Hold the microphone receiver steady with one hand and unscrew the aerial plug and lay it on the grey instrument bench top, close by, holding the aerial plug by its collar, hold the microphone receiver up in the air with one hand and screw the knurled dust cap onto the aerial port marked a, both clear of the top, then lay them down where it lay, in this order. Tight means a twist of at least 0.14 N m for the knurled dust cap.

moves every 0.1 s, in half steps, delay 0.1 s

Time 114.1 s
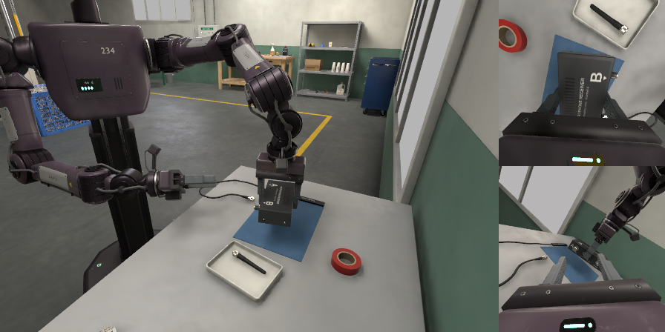C526 R482589398599501510509439422060e344591423 L522601388500600503403500525075e491510452

L526524501502532499500
L529524502499532498500
L522524501499526498500
L514526504502520499500
L504526502502512499500
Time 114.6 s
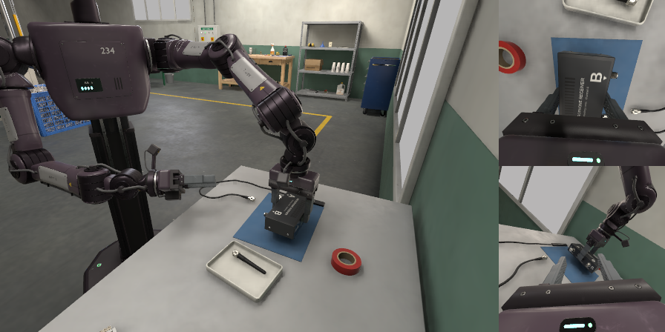C526 R481589398599501510509439422060e344591423 L531609388502600503415500552075e487517446

L498522504
L496516505
L496510505
L496502505
hold
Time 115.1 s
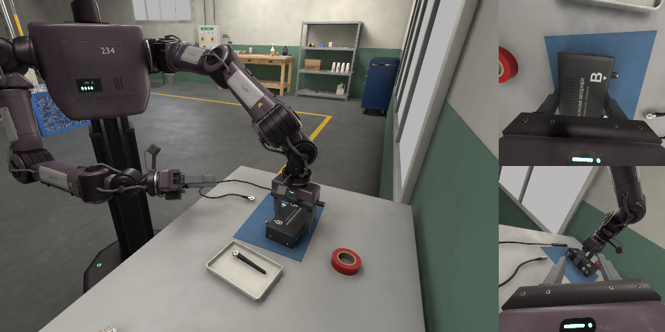C526 R481589398599501510509439422060e344591423 L532616388502600504418500557075e484523443

hold
L496500505498500501529
hold
hold
hold
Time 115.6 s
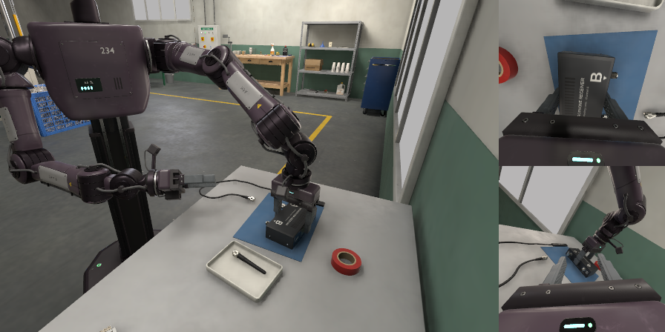C526 R481589398599501510509439422060e344591423 L532616388503600504418500557077e484523443

hold
hold
L495488503
L493464504
L494446506
